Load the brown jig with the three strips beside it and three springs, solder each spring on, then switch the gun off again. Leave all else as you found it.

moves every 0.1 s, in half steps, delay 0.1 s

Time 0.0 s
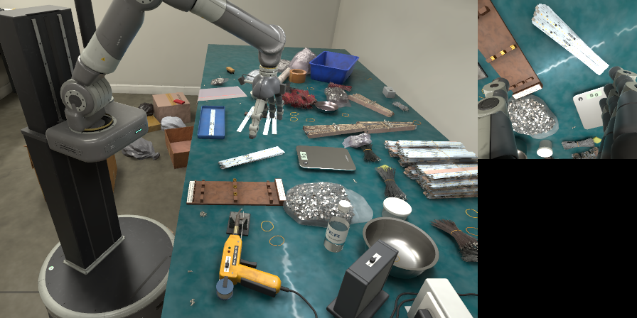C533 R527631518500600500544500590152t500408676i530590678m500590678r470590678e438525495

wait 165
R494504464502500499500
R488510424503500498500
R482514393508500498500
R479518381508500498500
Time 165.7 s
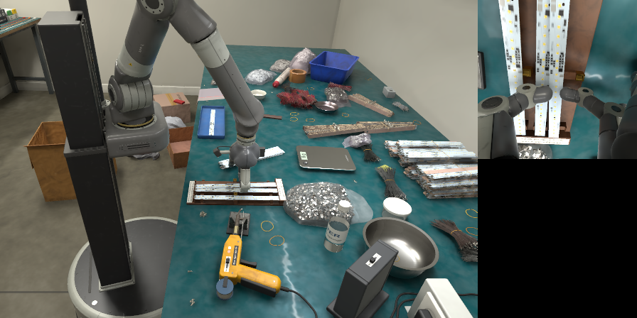C533 R510675483499600503491497600010t500481658i530615665m500514660r470614666e454525470

Ri500502499
Ri500502498
Ri500499501r500499500
Ri500498501
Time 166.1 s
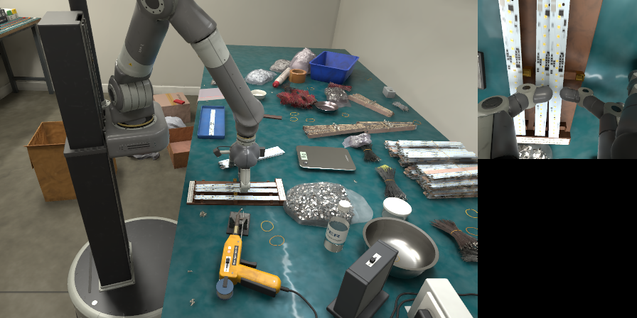C533 R510675483499600503491497600010t500481658i530614666m500514660r470611667e454525470

Ri500497502
hold
R501498502
R500490504503502501500
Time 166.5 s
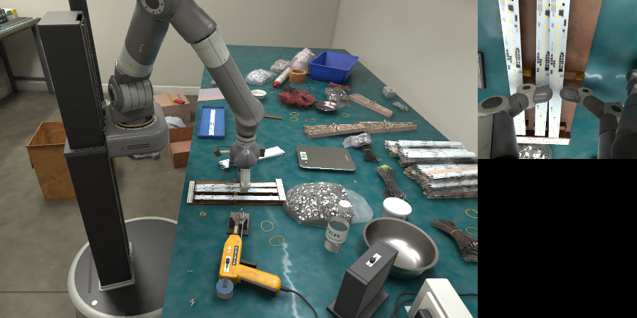C533 R510675483499600503491497600010t500481658i530611668m500514660r470610668e454525471

R499484510504504500500
R496484518506508499500
R498490524507508501500
R499496514505504502500
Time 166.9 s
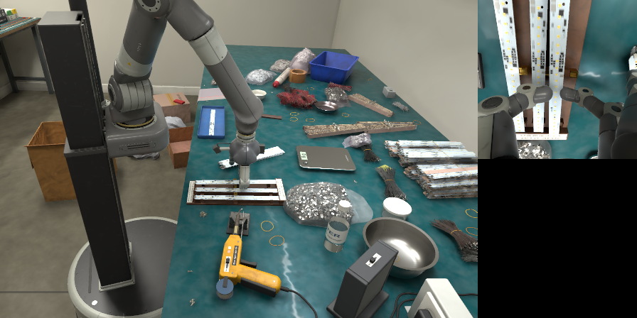C533 R509672486499600506495494600010t500481658i530611668m500514660r470610668e452524471

hold
hold
hold
hold
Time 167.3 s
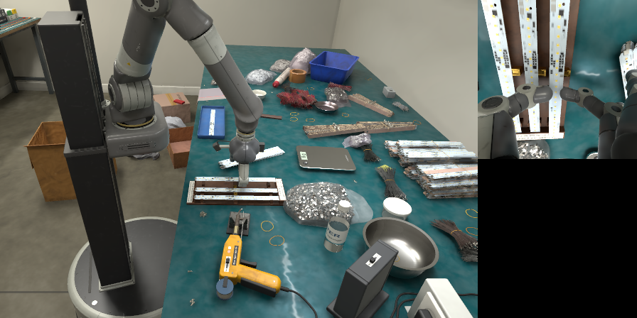C533 R509671487499600508496492600010t500481658i530611668m500514660r470610668e452524470

hold
hold
hold
hold
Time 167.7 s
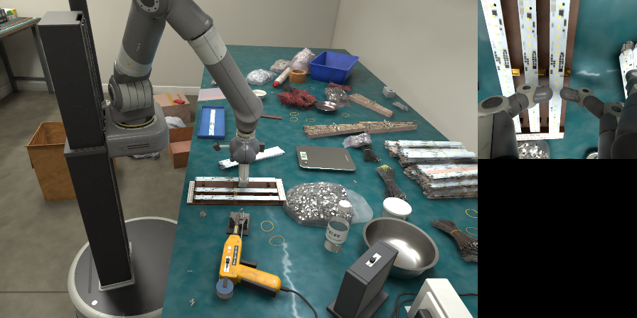C533 R509671487499600508496492600010t500481658i530611668m500514660r470610668e452524470

hold
hold
hold
hold
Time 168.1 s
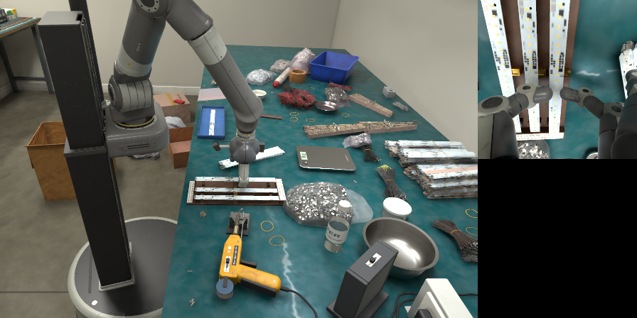C533 R509671487499600508496492600010t500481658i530611668m500514660r470610668e452524470

hold
hold
hold
hold
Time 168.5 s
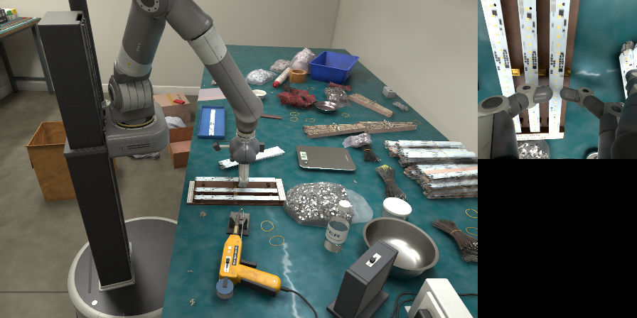C533 R509671487499600508496492600010t500481658i530611668m500514660r470610668e452524470

hold
hold
hold
hold
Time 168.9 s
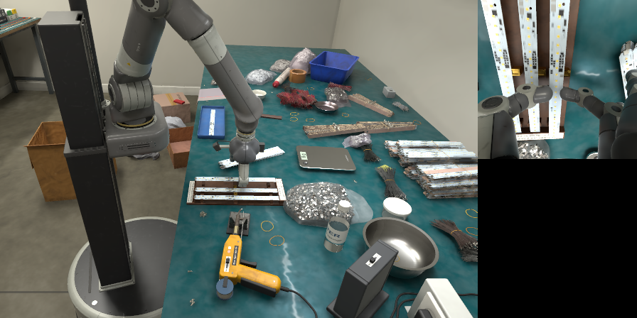C533 R509671487499600508496492600010t500481658i530611668m500514660r470610668e452524470

hold
hold
hold
hold
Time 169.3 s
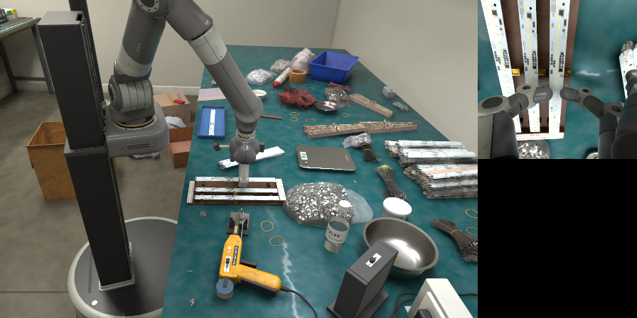C533 R509671487499600508496492600010t500481658i530611668m500514660r470610668e452524470

hold
hold
hold
hold
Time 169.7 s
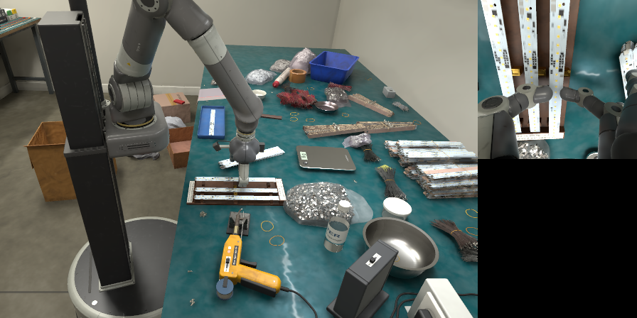C533 R509671487499600508496492600010t500481658i530611668m500514660r470610668e452524470

hold
hold
hold
hold
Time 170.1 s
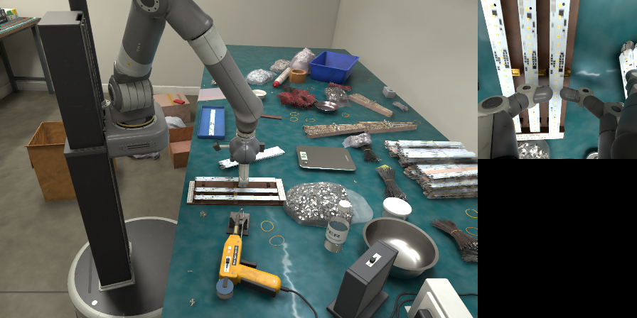C533 R509671487499600508496492600010t500481658i530611668m500514660r470610668e452524470

hold
R501508502498502501500
R501514502497502502500
R502514499
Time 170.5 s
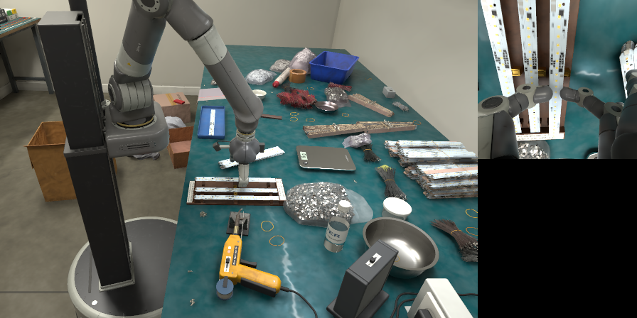C533 R509673487498600507497493600010t500481658i530611668m500514660r470610668e454525470

R502512499
R502508499500502500500
R503502501
R503500501
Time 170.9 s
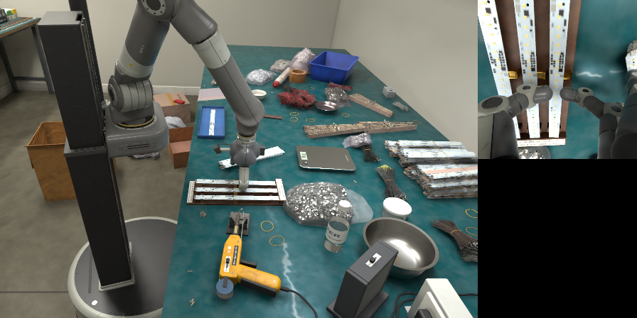C533 R510675487498600506498493600010t500481658i530611668m500514660r470610668e455526470

R503500501
hold
R503502501501498497500
R503504501
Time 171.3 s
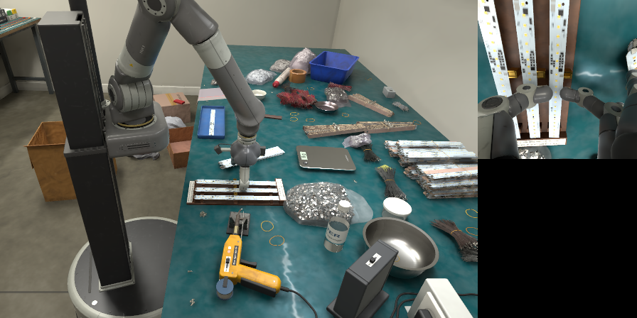C533 R510675487498600507498493600010t500481658i530611668m500514660r470610668e455526470

R502504499501500497500
hold
R500502500499500498500
hold
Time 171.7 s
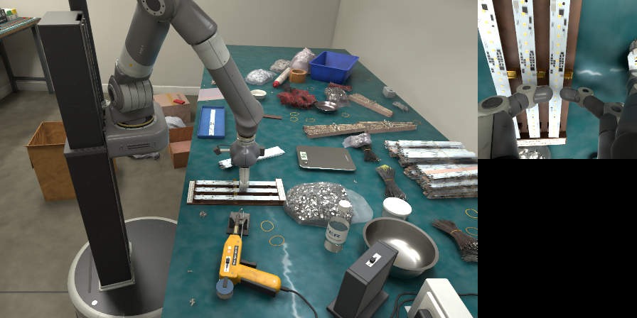C533 R510675487500600507497493600010t500481658i530611668m500514660r470610668e455526470

hold
hold
hold
hold
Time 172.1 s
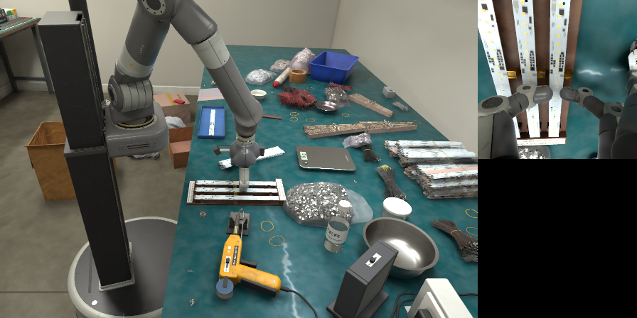C533 R510676487500600506497494600010t500481658i530611668m500514660r470610668e455525470

Rt500501500m500499500
Rt500499500m500501500
Rt500498500m500502500
Rt500496500m500504500
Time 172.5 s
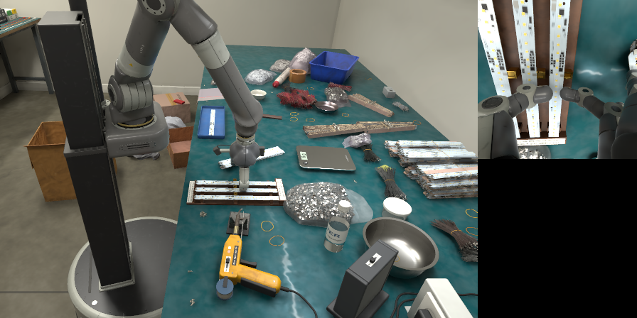C533 R510676487500600506497494600010t500481658i530611668m500514660r470610668e455525470

Rt500495500m500505500
R502500499t500491501i500506496m500508500r500506496
Rt500491502i500510493r500509494
Rt500492502i500510492r500510493
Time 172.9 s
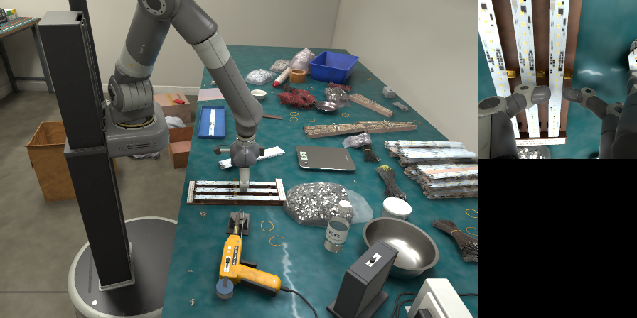C533 R510675487500600506497494600021t500476657i530614666m500521660r470613666e455525470

Ri500507494r500508494
Rt500494502i500505496r500506495
hold
Ri500502498
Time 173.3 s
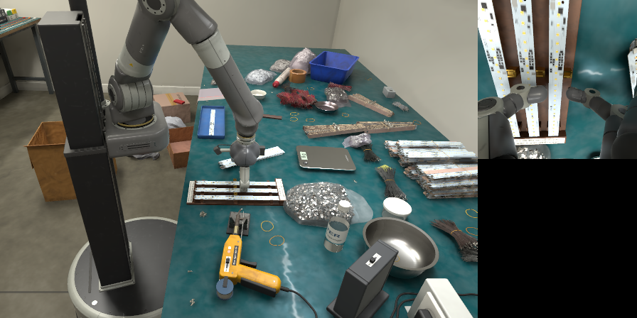C533 R510675487500600506497494600027t500473657i530624658m500523660r470623658e455525471

Rr500501499
Ri500502498
Rt500497503i500503497
hold
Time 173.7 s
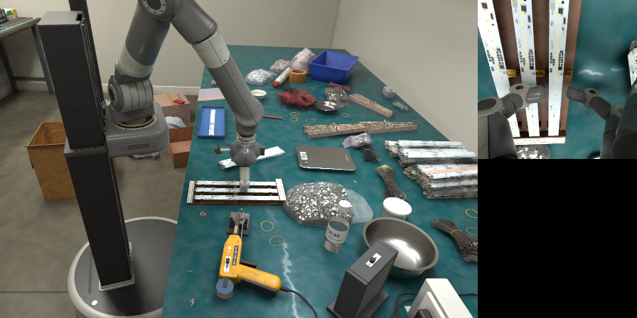C533 R510675487500600506497494600028t500472657i530622659m500523660r470624657e455525471

hold
Rt500498503i500504496
hold
hold
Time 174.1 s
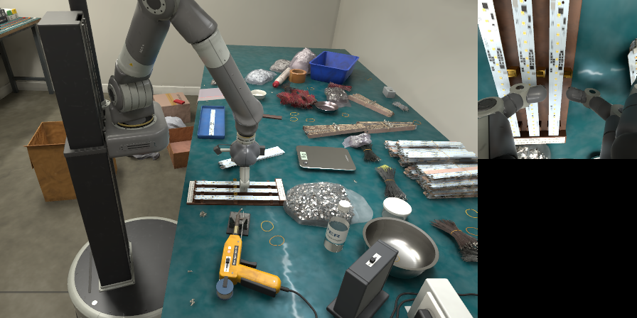C533 R510675487500600506497494600028t500472658i530622659m500523660r470624657e455525471

hold
hold
Rt500498502
hold
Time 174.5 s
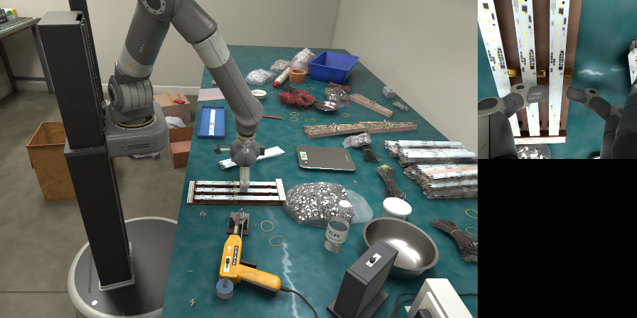C533 R510675487500600506497494600027t500473658i530622659m500523660r470624657e455525471

hold
hold
hold
hold
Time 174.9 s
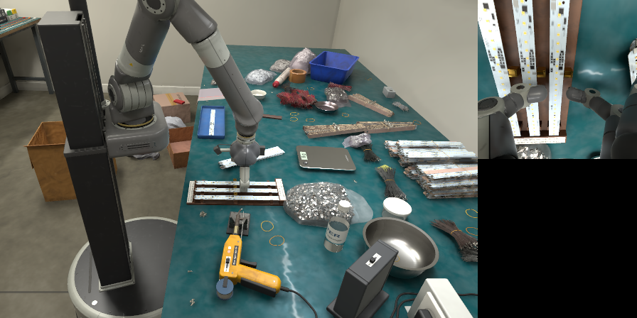C533 R510675487500600506497494600027t500473658i530622659m500523660r470624657e455525471

hold
hold
hold
Rt500499502
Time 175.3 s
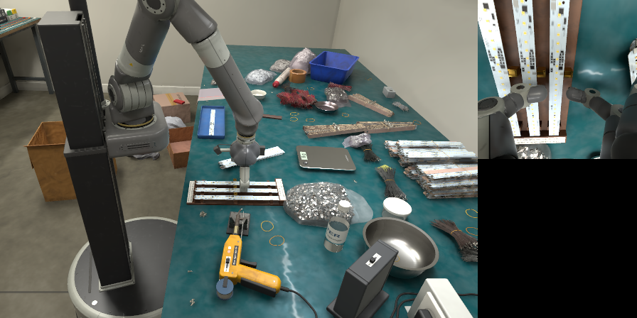C533 R510675487500600506497494600027t500473658i530622659m500523660r470624657e455525471

hold
hold
hold
hold
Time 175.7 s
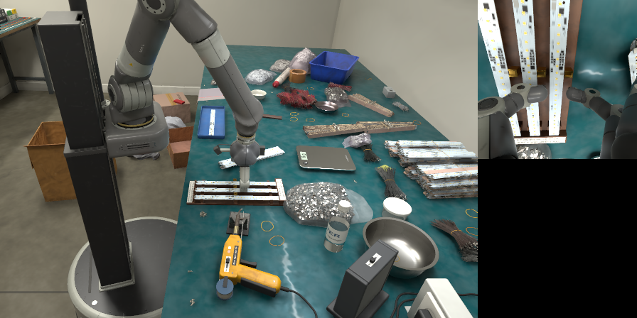C533 R510675487500600506497494600027t500473658i530622659m500523660r470624657e455525471

hold
hold
hold
hold
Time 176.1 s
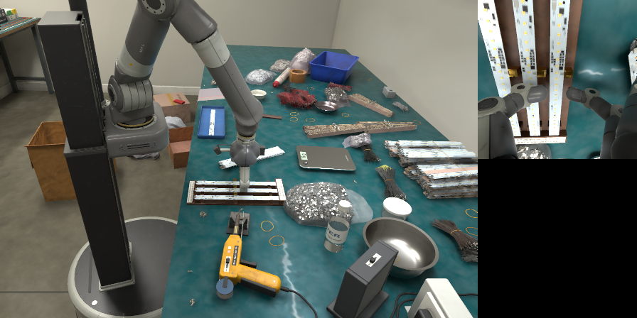C533 R510675487500600506497494600027t500473658i530622659m500523660r470624657e455525471

hold
hold
hold
hold
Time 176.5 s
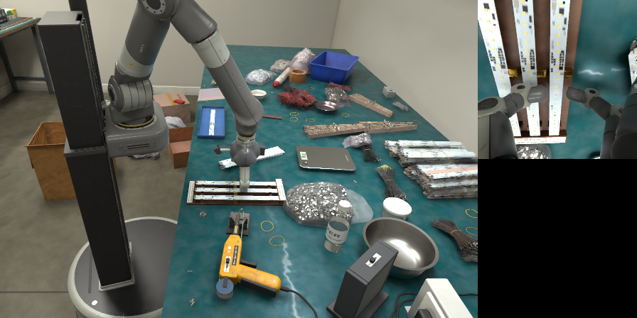C533 R510675487500600506497494600027t500473658i530622659m500523660r470624657e455525471

Rt500498501
hold
hold
hold
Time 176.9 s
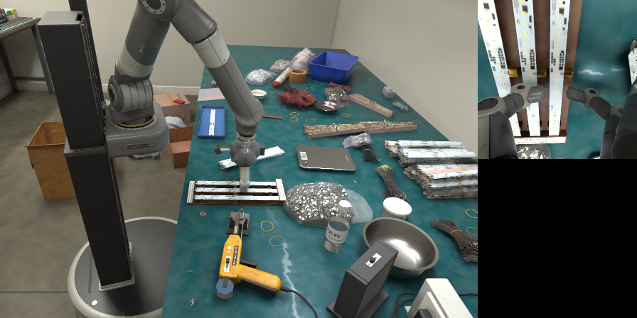C533 R510675487500600506497494600027t500473658i530622659m500523660r470624657e455525471

hold
hold
hold
hold
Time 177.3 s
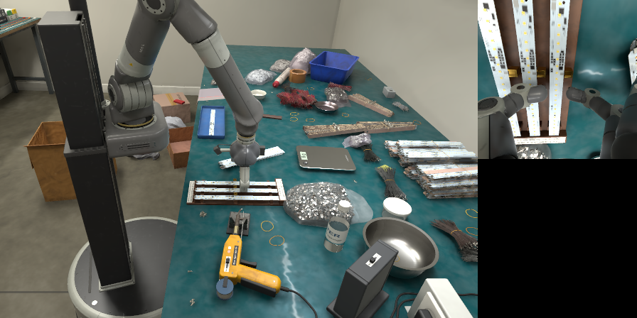C533 R510675487500600506497494600027t500473658i530622659m500523660r470624657e455525471

hold
hold
hold
hold
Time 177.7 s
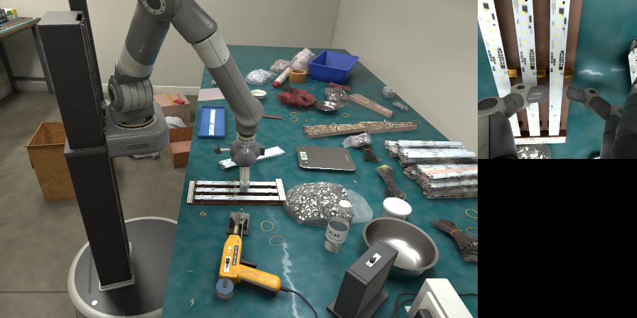C533 R510675487500600506497494600027t500473658i530622659m500523660r470624657e455525471

hold
hold
hold
hold
